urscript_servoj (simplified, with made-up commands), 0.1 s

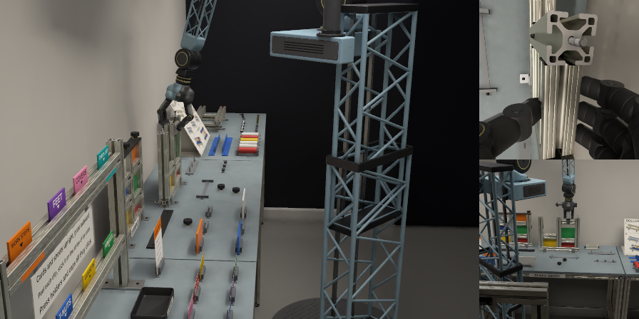R joints -12 63 8 102 1 3 -29, 702 249 1054, 17 17 -97, 71 66 24, 32, tips 0 -29 175, 30 27 178, 0 27 178, -30 26 178. Torso joints 925. Base. Camera -1246 1716 1621, 70 -66 -28, -69 -73 1
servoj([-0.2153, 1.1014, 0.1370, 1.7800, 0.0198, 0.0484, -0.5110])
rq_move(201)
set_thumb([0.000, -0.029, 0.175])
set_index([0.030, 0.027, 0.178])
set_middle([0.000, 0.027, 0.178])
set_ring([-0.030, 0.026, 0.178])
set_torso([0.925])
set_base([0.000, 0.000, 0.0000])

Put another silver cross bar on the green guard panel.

servoj([-0.2145, 1.1518, 0.1366, 1.7548, 0.0139, 0.0202, -0.5128])
rq_move(226)
set_thumb([0.000, 0.001, 0.163])
set_index([0.030, 0.010, 0.173])
set_middle([0.000, 0.010, 0.173])
set_ring([-0.030, 0.010, 0.173])
set_base([0.000, 0.000, -0.0002])
